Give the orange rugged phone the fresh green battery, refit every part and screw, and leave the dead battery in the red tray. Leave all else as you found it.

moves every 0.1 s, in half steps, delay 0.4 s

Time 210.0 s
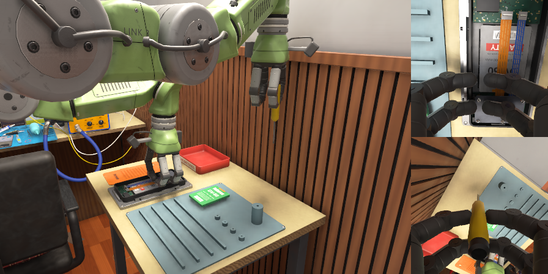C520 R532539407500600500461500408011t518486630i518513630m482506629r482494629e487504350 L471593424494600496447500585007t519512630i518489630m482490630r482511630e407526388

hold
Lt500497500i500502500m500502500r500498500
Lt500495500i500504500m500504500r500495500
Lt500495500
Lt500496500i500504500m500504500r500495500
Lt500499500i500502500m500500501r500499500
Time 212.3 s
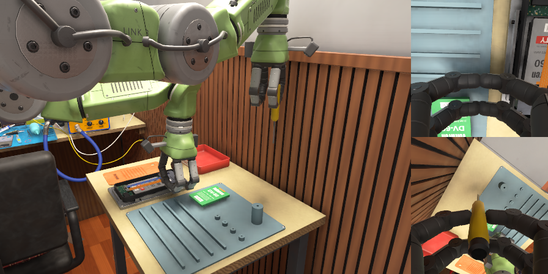C520 R532539407500600500461500408011t518486630i518513630m482506629r482494629e487504350 L483591410494600496447500585000t519506629i518495629m482495629r482506629e413526386

L531504461t500494497i500509495m500509494r500491494
L525506469t500491495i500513492m500513491r500487491
L517508480t500496497i500507496m500507495r500493495
L506512492t500501500i500499500m500501499r500499499
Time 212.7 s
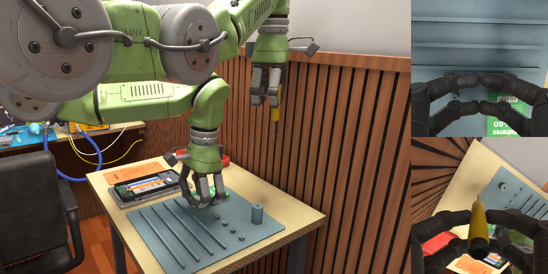C520 R532539407500600500461500408011t518486630i518513630m482506629r482494629e487504350 L496592395494600497447499585000t519507630i518493629m482493630r482507630e423525382

Lm500499500r500500499
Lt500501500i500499500r500500499
Lr500499500
Lt500497498i500505497m500506497r500494497
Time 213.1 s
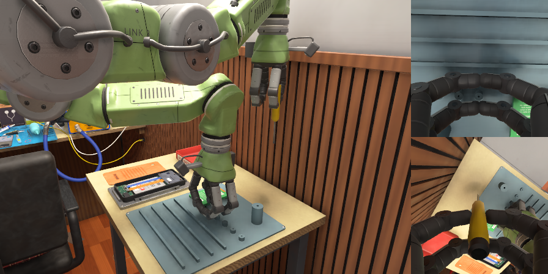C520 R532539407499600500461500408011t518486630i518513630m482506629r482494629e487504350 L501594389494600497447499585000t519506629i518495629m482494629r482506629e429524380

L498500500t500493495i500511493m500512493r500489493
Lt500492495i500512493m500513492r500488492
Lt500496498i500505497m500507496r500493496
Lt500501501i500499501m500501500r500499500
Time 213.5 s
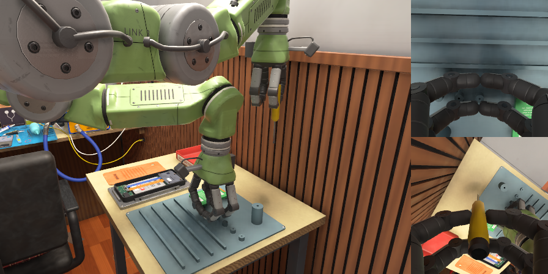C520 R532539407500600500461500408011t518486630i518513630m482506629r482494629e487504350 L501595389494600496447500585000t519507629i518494629m482493629r482506629e429524380

Lt500502501i500498501m500499500r500501500
Li500498501
hold
Lt500501500m500499500r500501500
L498494498t500503501i500497501m500497501r500504501
L498480500t500504501i500495501m500495501r500505501
L494466506m500496501r500504501
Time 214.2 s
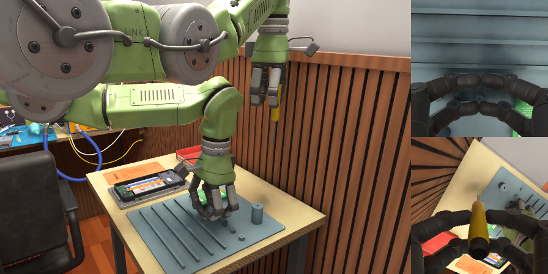C520 R532539407499600500461500408011t518486630i518513630m482506629r482494629e487504350 L501595389494600496447500585000t519508629i518493629m482493629r482507629e429524380

L471468529i500498501m500498501r500502501
L445482557
L430494574t500499500
L426498580
L426500582i500501500m500501500r500499500
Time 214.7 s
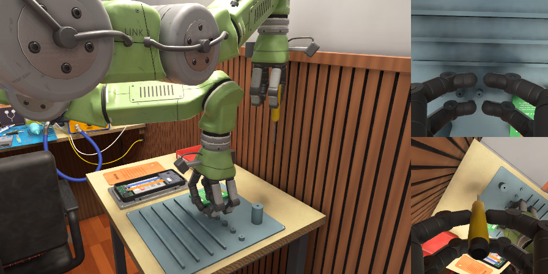C520 R532539407499600500461500408011t518486630i518513630m482506629r482494629e487504350 L501591390495600497447500585007t519512630i518489630m482489630r482511630e428523380

L430500580
L440500567
L451500553
L461500541
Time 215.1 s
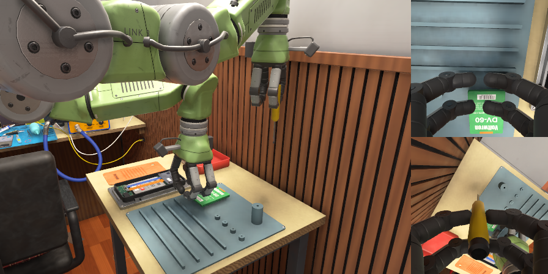C520 R532539407499600500461500408011t518486630i518513630m482506629r482494629e487504350 L486589406495600496447501585007t519511630i518488631m482488631r482512631e414526385

L469500533
L479506519
L490512508
L498510500
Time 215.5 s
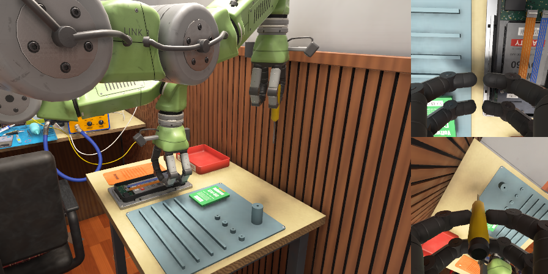C520 R532539407499600500461500408011t518486630i518513630m482506629r482494629e487504350 L475589419495600496447501585006t519511630i518489630m482489631r482511631e409527387

hold
hold
L498498500
hold
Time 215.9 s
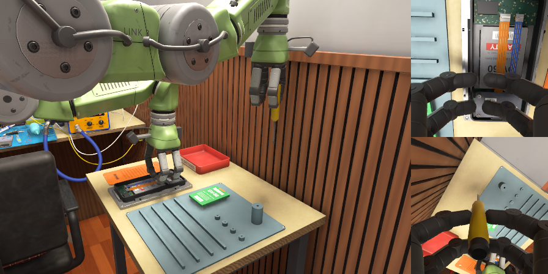C520 R532539407500600500461500408011t518486630i518513630m482506629r482494629e487504350 L471591423494600496447500585006t519511630i518489630m482489631r482511631e407528388

hold
hold
L498508498
L498516498
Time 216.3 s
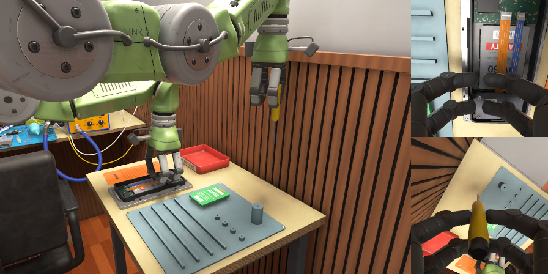C520 R532539407500600500461500408011t518486630i518513630m482506629r482494629e487504350 L471591424494600496447500585006t519511630i518489630m482489631r482511631e407528388

L498516498
L500510498
hold
hold
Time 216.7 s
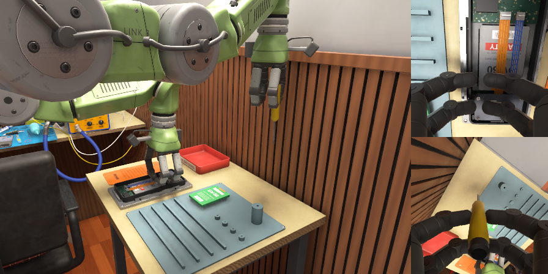C520 R532539407500600500461500408011t518486630i518513630m482506629r482494629e487504350 L471593424494600496447500585006t519511630i518489630m482489631r482511631e407528388

hold
Lt500495500i500505500m500505500r500495500
hold
Li500505500r500495500
Lt500501500i500501500m500501500r500499500
Lt500499498i500504497m500504497r500496497
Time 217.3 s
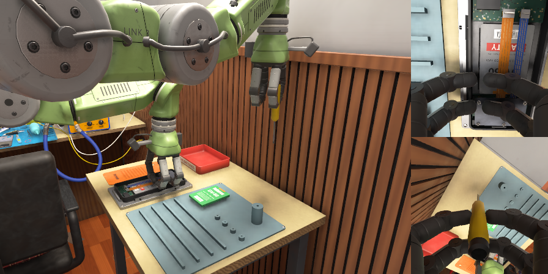C520 R532539407500600500461500408011t518486630i518513630m482506629r482494629e487504350 L471594424494600496447500585006t519511630i518489630m482489630r482511631e407529388

Lt500495496i500509494m500509494r500491494
Lt500491494i500513490m500514490r500485490
Lt500493496i500510493m500513492r500487491
Lt500498499i500504498m500507497r500493496
Lt500501500i500499500m500503498r500497498
L498496498t500502500
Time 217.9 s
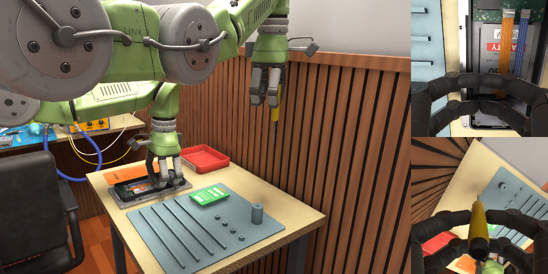C520 R532539407499600500461500408011t518486630i518513630m482506629r482494629e487504350 L471594424494600496447500585000t519507629i518495629m482492630r482508631e407529388

L498494498m500503498
hold
Lt500496498i500506497m500508496r500492495
Lt500492496i500511493m500512493r500488492
Lt500491495i500513492m500513492r500487491
Lt500496498i500506496m500507496r500492495
L498498500t500501500i500500501m500501499r500499499
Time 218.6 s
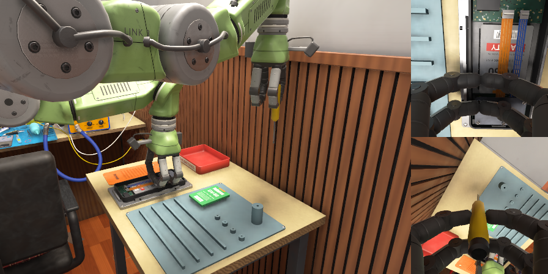C520 R532539407500600500461500408011t518486630i518513630m482506629r482494629e487504350 L471594424494600496447500585000t519508629i518494629m482493629r482507630e407529388

Lt500501501i500499501m500499500
Lr500500499
Lt500501500i500499500
Lt500502500i500497500m500498500r500502500
Lt500504501i500495501m500496501r500504501
